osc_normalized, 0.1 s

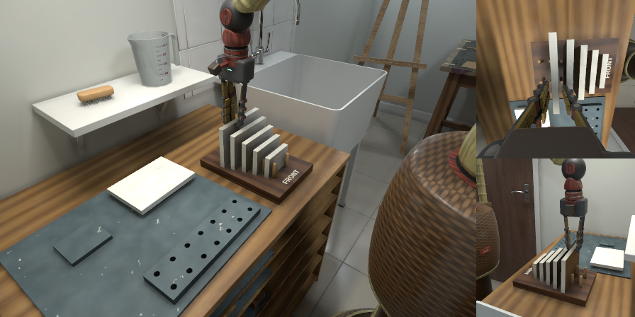R 640 97 916, 3 1 -100, -98 -18 -3, 29. Base. Camera 42 613 1310, 62 -55 -56, -67 -75 -1

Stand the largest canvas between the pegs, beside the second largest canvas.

[0.003, 0.007, 0.057, -0.013, -0.006, 0.014, 0.43, 0.000, 0.000, 0.000]
